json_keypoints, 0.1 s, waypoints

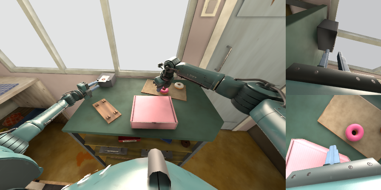R 615 -37 95, 26 20 -94, 62 -78 1, 0. L 655 416 76, 92 -38 -5, 4 -2 100, 26. Base. Head 6 41. Camera 113 9 482, 75 9 -66, 11 -99 0
{"right": {"points": [583.1, -61.2, 208.6, 608.5, -29.6, 95.2, 620.9, -45.3, 95.4]}, "left": {"points": [544.1, 461.6, 81.9, 656.1, 415.7, 99.4, 654.1, 416.7, 53.1]}, "base": [0.0, 0.0, 0.000], "head": [0.113, 0.718]}

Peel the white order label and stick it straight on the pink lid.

{"right": {"points": [582.8, -61.1, 208.5, 608.5, -29.5, 95.2, 620.8, -45.2, 95.4]}, "left": {"points": [544.9, 461.5, 81.9, 656.8, 415.5, 99.3, 654.8, 416.6, 53.0]}, "base": [0.0, -0.1, 0.001], "head": [0.111, 0.718]}
